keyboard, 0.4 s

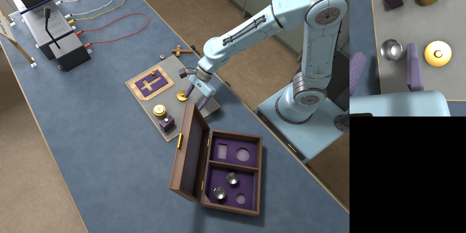R -8 808 491, -55 71 -45, -62 2 78, 64. Camera 890, -7 89 45, 100 7 0

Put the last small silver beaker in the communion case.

> a1 f2 s1 x8
